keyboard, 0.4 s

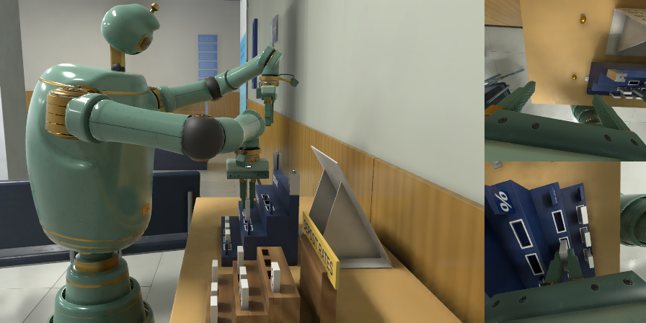R 16 314 1143, 1 100 0, -100 1 -5, 11. L 93 119 1504, 0 100 0, -13 0 -99, 110. Base. Camera 441, 0 17 99, 100 -1 0

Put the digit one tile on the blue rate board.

R> f3 j1 x11
